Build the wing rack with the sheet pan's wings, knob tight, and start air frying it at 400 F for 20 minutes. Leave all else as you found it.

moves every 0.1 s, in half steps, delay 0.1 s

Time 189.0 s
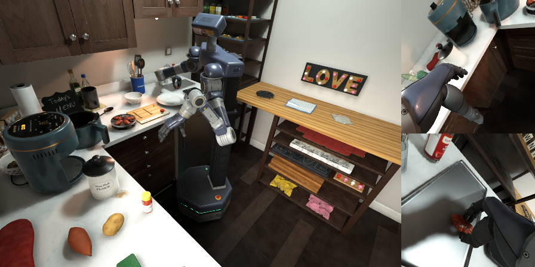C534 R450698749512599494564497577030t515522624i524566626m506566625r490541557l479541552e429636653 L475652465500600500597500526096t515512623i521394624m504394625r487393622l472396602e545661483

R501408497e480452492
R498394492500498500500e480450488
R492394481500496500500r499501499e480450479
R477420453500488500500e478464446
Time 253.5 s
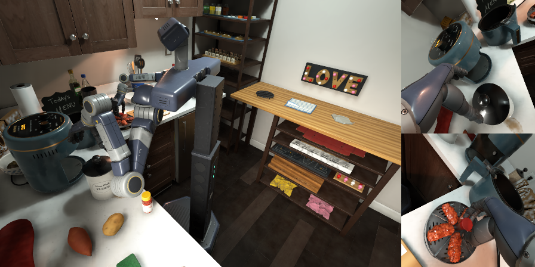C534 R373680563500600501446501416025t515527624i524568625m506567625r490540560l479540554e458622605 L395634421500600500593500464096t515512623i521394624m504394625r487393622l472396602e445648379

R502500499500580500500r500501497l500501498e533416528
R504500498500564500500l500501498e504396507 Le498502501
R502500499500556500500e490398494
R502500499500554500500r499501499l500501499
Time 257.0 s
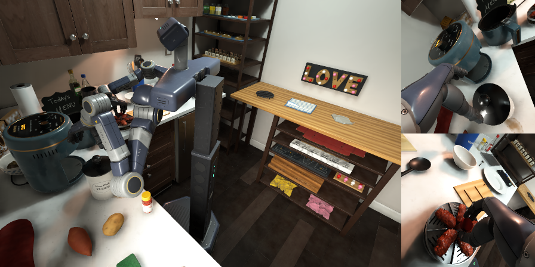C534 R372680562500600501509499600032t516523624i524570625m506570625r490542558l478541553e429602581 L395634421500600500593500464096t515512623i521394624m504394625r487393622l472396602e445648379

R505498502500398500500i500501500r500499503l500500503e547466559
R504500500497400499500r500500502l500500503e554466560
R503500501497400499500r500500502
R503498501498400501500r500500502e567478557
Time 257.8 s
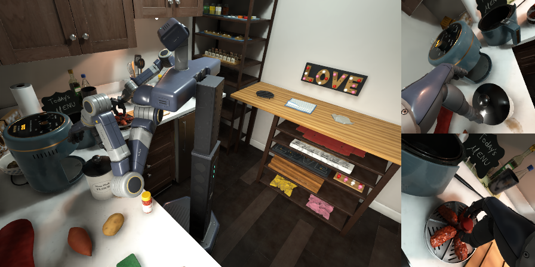C534 R373680562501600501401501513033t516523624i524571625m506571625r490541565l478539559e453589601 L395634421500600500593500464096t515512623i521394624m504394625r487393622l472396602e445648379

R500498500498452501500
R500498500498456501500m500500501
R499498503500456500500e522546525
R501498502500452500500e533592537
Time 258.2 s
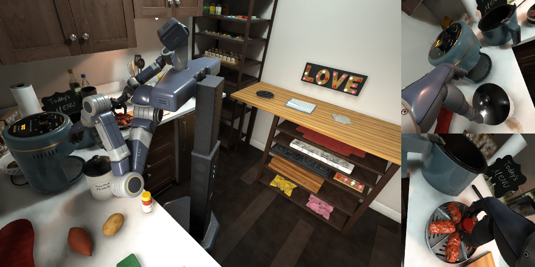C534 R372680562501600501403501475034t516523624i524571625m506571625r490540566l479539559e457592604 L395634421500600500593500464096t515512623i521394624m504394625r487393622l472396602e445648379

R503498501500448500500e533616532
R502498504500446500500e518614513
R503500501500440500500e505606497
R503500501501426502500e480592479
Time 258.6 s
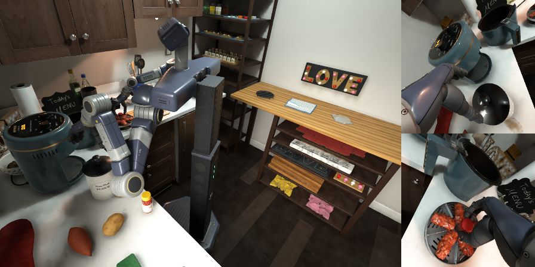C534 R372680563501600500420501440034t516523624i524571625m506571626r490540566l479539559e462616608 L395634421500600500593500464096t515512623i521394624m504394625r487393622l472396602e445648379

R502500499500412500500
R502500499500402500500
R502500499500398500500e412496440
R502500499500398500500
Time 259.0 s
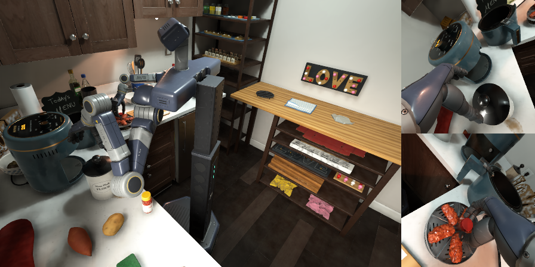C534 R372680563500600500476500403034t516523624i524571625m506571626r490540566l479539559e448623598 L395634421500600500593500464096t515512623i521394624m504394625r487393622l472396602e445648379

R502498499501404502500e404470417
R503496501501440502500
hold
R505498504502498499500
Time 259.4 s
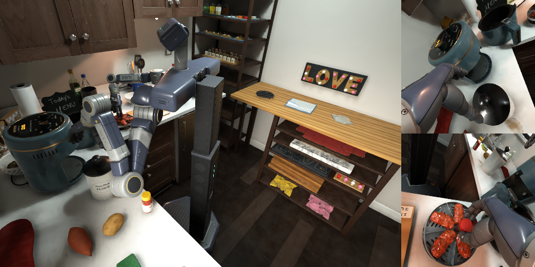C534 R372680562500600499531499405034t515522624i524571625m506571626r490540566l479539559e435619587 L395634421500600500593500464096t515512623i521394624m504394625r487393622l472396602e445648379

hold
hold
Rt500504500i500497500m500495499
Rt500505500i500496500m500494499
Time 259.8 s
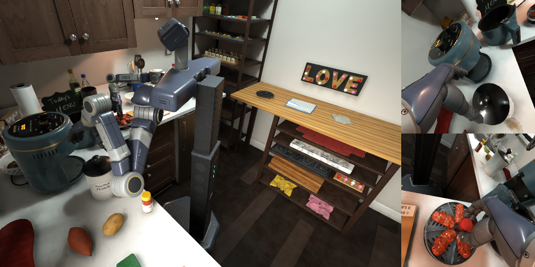C534 R372680563500600500531500405034t515522624i524571625m506571626r490540566l479539559e435619587 L395634421500600500593500464096t515512623i521394624m504394625r487393622l472396602e445648379

R504500500i500496500
Rt499499500i500496500m500498500
Ri500495500m500501500
Rt500502500i499500500m500499500
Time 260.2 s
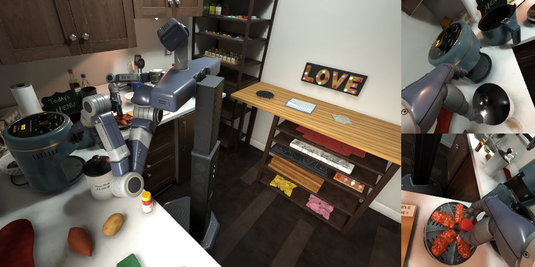C534 R372680562500600500531500405028t515524625i524566626m506567625r490540566l479539559e435619587 L395634421500600500593500464096t515512623i521394624m504394625r487393622l472396602e445648379

Rt501517496i499495498m500493497r500500499l500500499
Rt503530490i498489496m499487495r500500497l500500497
R503500501500506500500i499488496
R503500501500540500500i498487496m500487495r500500497
R503500501501578502500t503527490r500500497l501501498e572514571
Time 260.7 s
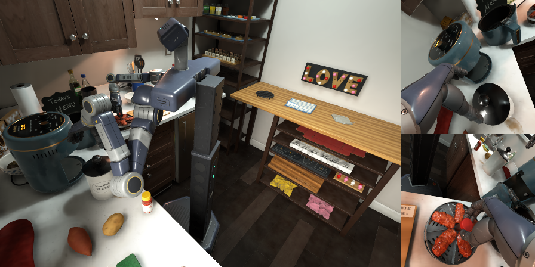C534 R372680563501600500518500402024t515527624i524566625m506566625r490540563l479540557e438620591 L395634421500600500593500464096t515512623i521394624m504394625r487393622l472396602e445648379

R504500503501596502500t504530488i497485495m500485494l501501498
R504500503500598500500t504534486i497483495m499483493r500500497l501501498e586502563
R503500501498596501500t504536485i498482494m499482492r500500497l500500498
R503500501499594503500i498482494l500500498e565476540
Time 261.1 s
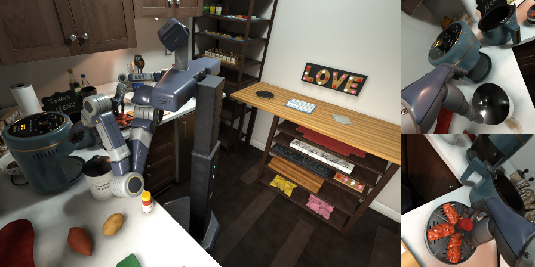C534 R372680563501600501448501415023t515528624i524566625m506566625r490540559l479541554e457621605 L395634421500600500593500464096t515512623i521394624m504394625r487393622l472396602e445648379

R503500501501582502500r500501498l500500498e540446529
R503500501500568500500t505535485l500501498
R503500501500562500500
R503500501500558500500r499501499
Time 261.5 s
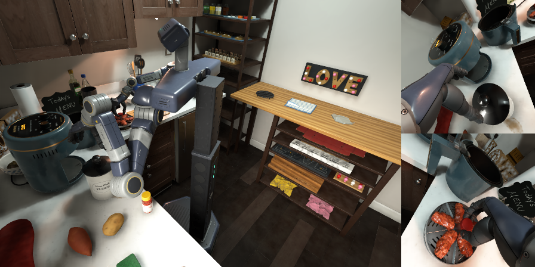C534 R372680563500600501411501455023t514528624i525566625m506566625r491541558l479541552e462608609 L395634421500600500593500464096t515512623i521394624m504394625r487393622l472396602e444648379

R504502500500556500500e487462493
R504502498500556500500e492510498
R504502498499560498500t506535485r500501499e497556499
R504500498498576501500e483574489
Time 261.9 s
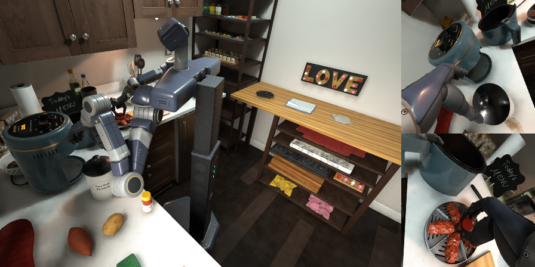C534 R372680562500600501400501496023t514528624i525566625m506566625r490542557l478541551e461609608 L395634421500600500593500464096t515512623i521394624m504394625r487393622l472396602e445648379

R502500499500590500500
R502500499500596500500
R502500499500598500500e428522450
R502500499500600500500
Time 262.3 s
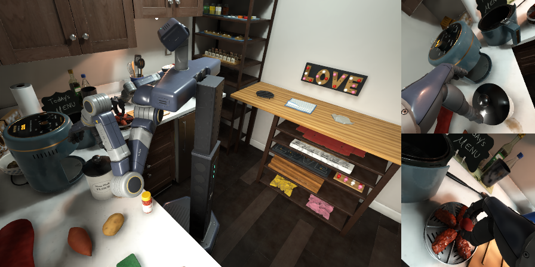C534 R372680562500600500421500562023t514528624i525566625m506566625r490542556l478541551e450618601 L395634421500600500593500464096t515512623i521394624m504394625r487393622l472396602e445648379

R502500499502594499500e429510438
R503500501501558497500t508535485r500501499
R503500501499522498500
hold
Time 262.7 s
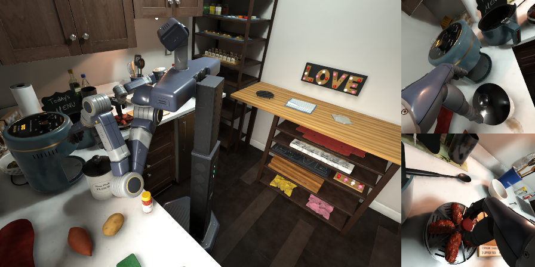C534 R372680562500600500456500590023t512528624i525565625m506566625r490543556l478541551e440619593 L395634421500600500593500464096t515512623i521394624m504394625r487393622l472396602e445648379

Rt511535485m499481492e496496497
hold
hold
R504504500500516500500
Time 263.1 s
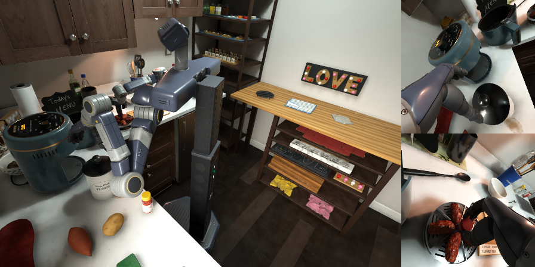C534 R372680562500600500456500590023t513528624i525565625m506566625r490543556l478541551e440619593 L395634421500600500593500464096t515512623i521394624m504394625r487393622l472396602e445648379

R504506500500530500500
R503508501502522499500
Rt510536484i496482493
hold
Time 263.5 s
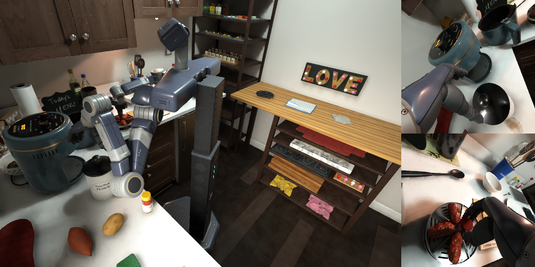C534 R372680562500600501469499595023t513528624i525565625m506566625r490543556l478541551e437620589 L395634421500600500593500464096t515512623i521394624m504394625r487393622l472396602e445648379

hold
R503510501497510499500
R503514501499520498500
R504514500
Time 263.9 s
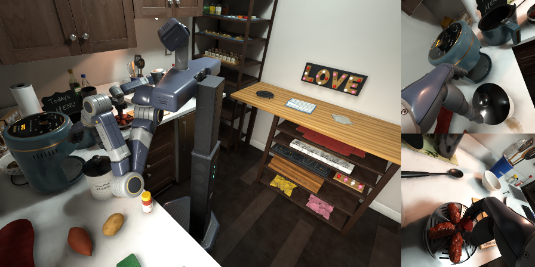C534 R372680562500600501475499597023t513528624i524565625m506566625r490543556l478541551e436621588 L395634421500600500593500464096t515512623i521394624m504394625r487393622l472396602e445648379

R504514500499506498500t512536484
hold
hold
R504510500500488500500e507496510
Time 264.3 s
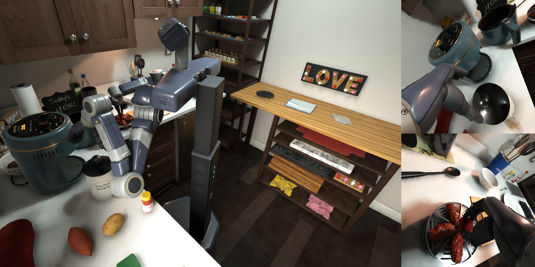C534 R372680562500600501477499597023t514528624i524566625m506566625r490543556l478541551e436621588 L395634421500600500593500464096t515512623i521394624m504394625r487393622l472396602e445648379

R503508501500476500500e515490519
R503504501499480498500
R503500501497490499500
hold
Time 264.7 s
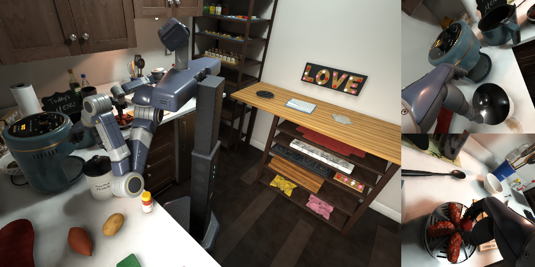C534 R372680562500600500464500593023t517528624i524566625m505565625r490543556l478541551e438619591 L395634421500600500593500464096t515512623i521394624m504394625r487393622l472396602e445648379

R500500500500500500500
hold
hold
R502504499500514500500t507535484i497480493m500483492
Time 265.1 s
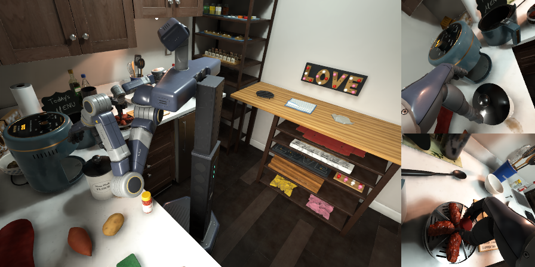C534 R372680562500600500464500593023t517528624i524566625m505565625r490543556l478541551e438619591 L395634421500600500593500464096t515512623i521394624m504394625r487393622l472396602e445648379

R502506499500528500500
R502506499500530500500
R502506499500524500500
R503508501500514500500
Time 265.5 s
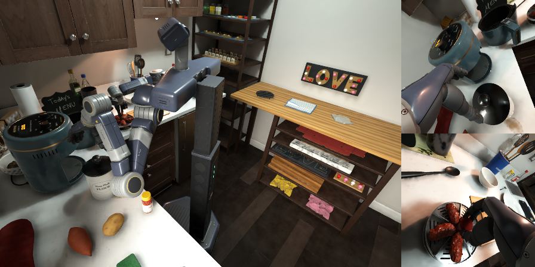C534 R372680562500600501482499598023t515528624i524566625m506566625r490543556l478541551e435621587 L395634421500600500593500464096t515512623i521394624m504394625r487393622l472396602e445648379

hold
hold
R503506501499512498500
R503506501499520498500
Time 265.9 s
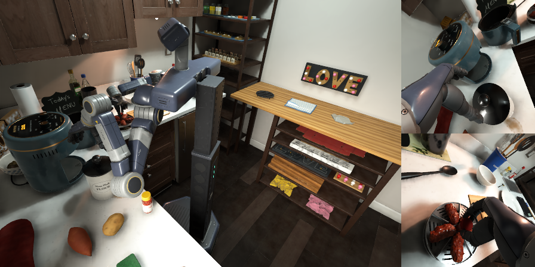C534 R372680562500600501487499599023t514528624i524566625m506566625r490543556l478541551e434621586 L395634421500600500593500464096t515512623i521394624m504394625r487393622l472396602e445648379

R503508501500516500500
hold
hold
R503506501497512499500e494498492
